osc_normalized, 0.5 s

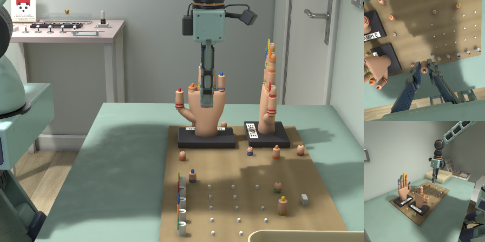R 433 140 192, 0 0 -100, 7 -100 0, 18. Base. Camera 456 -952 546, -6 93 -35, 100 7 0

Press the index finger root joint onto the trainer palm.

[-0.188, 0.635, 0.239, 0.000, 0.000, 0.000, 1.00, 0.000, 0.000, 0.000]
